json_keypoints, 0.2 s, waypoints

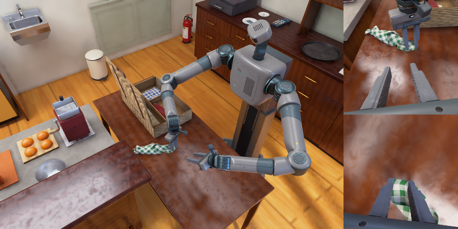R 624 -74 25, -1 0 -100, 94 35 -1, 30. L 636 136 166, 14 -77 -62, -98 -18 0, 41. Base. Camera 1211 782 1403, -39 -58 -71, -82 57 -1
{"right": {"points": [625.4, -74.3, 145.0, 600.4, -83.1, 25.3, 647.5, -65.5, 24.7]}, "left": {"points": [619.3, 229.4, 240.3, 606.4, 131.0, 166.3, 666.4, 141.9, 166.5]}, "base": [0.0, 0.0, 0.000]}

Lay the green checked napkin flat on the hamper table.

{"right": {"points": [625.1, -73.7, 136.1, 600.5, -82.4, 16.3, 647.6, -64.8, 15.9]}, "left": {"points": [619.3, 229.3, 240.3, 606.4, 130.9, 166.3, 666.3, 141.8, 166.5]}, "base": [-0.1, 0.0, 0.001]}
